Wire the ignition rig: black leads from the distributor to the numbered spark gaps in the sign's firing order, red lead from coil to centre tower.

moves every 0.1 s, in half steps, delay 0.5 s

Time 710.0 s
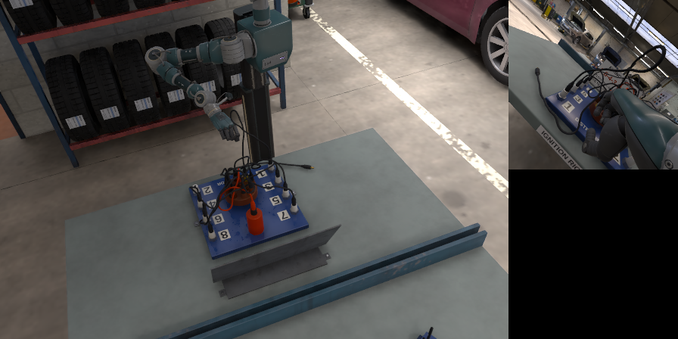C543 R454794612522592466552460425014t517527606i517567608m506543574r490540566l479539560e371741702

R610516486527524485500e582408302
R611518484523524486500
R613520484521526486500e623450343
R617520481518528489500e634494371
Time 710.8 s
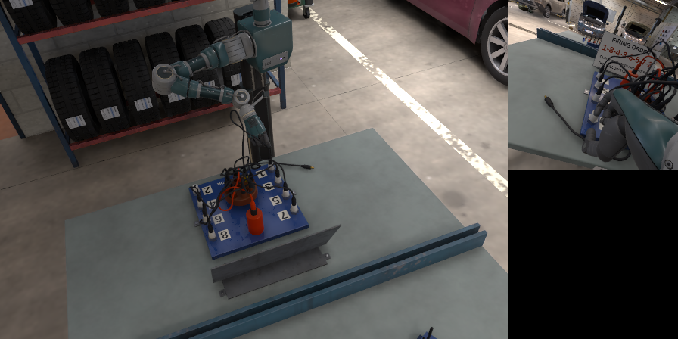C543 R492799610537593492517485403014t517527606i517567608m506543574r490540566l479539560e389732646

R568544474503536495500e609530466
R552550478501530498500e592532479
R531550486500518498500e557530490
R515542494
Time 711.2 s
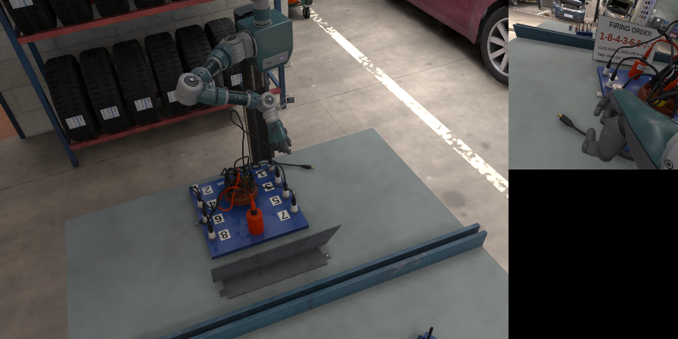C543 R514804604541591493492495400014t517527606i517567608m506543574r490540566l479539560e417731623

R504526499
R500510502
hold
hold
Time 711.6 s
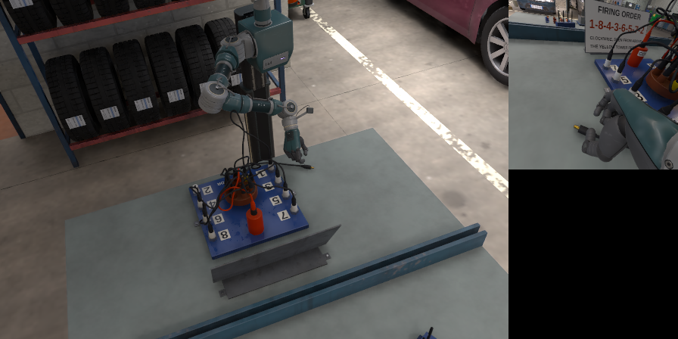C543 R528813598541590486469499405014t517527606i517567608m506543574r490540566l479539560e440737615

hold
hold
hold
hold
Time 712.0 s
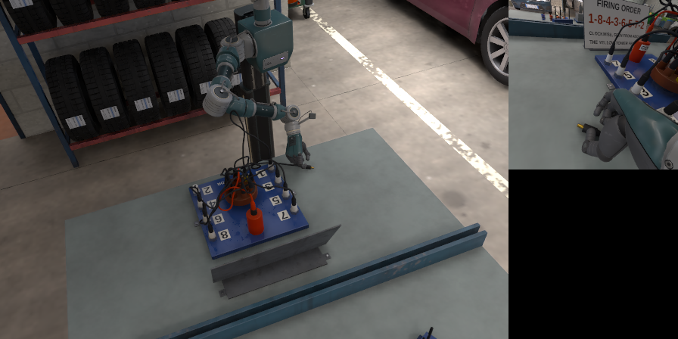C543 R529818598542590485468499405014t517527606i517567608m506543574r490540566l479539560e444741615

hold
R501514504502500501500
R502526508
R504534507e503532503
R503530505e495536505
R501524504e493532506
R499518502e497516503
hold
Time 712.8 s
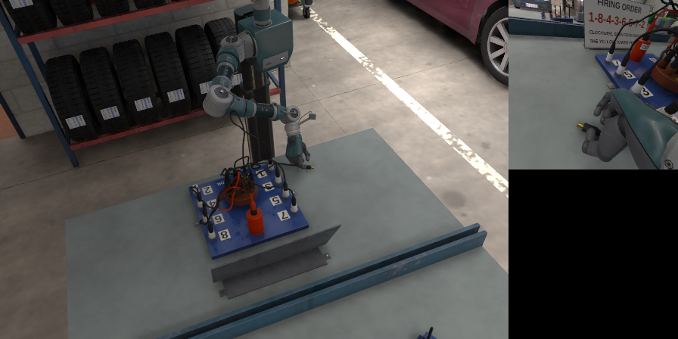C543 R528820598541590486468500405014t517527606i517567608m506543574r490540566l479539560e444741615

hold
hold
Rt500505500i500495500
hold
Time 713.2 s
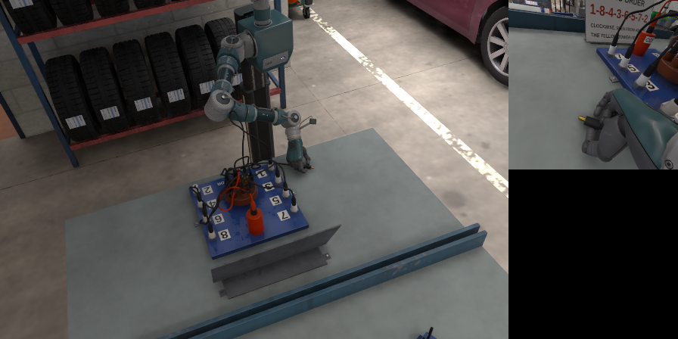C543 R529825598541590486468500405014t517527606i517567608m506543574r490540566l479539560e444748616

Ri501495500
Rt500498500i501495500
Rt500497500i501495500
Ri501495500
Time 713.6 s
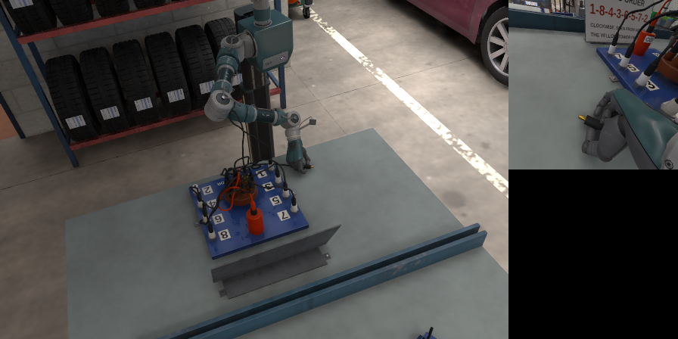C543 R529826598541590486468500405013t517527606i517567608m506543573r490540566l479539560e444748616

Ri500495500
Ri500499500
Rt500505499i500496498m500500501r500500499l500500499
Rt501511496i502491494m500500498r500500497l500500497
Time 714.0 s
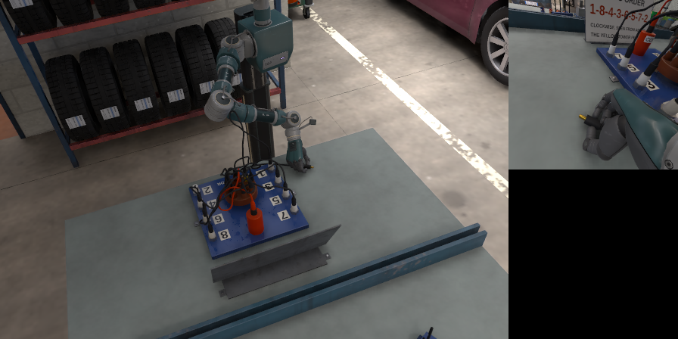C543 R529826598541590486468500405008t517529606i518561608m506543573r490540566l479539560e444748616

Rt502517492i503486490m500500497
Rt501516492i503485490m500500497r500500497l501500497
R501498504t501517492i503483490m500500497r500500497l501501497
R501490504m500500497r500500497
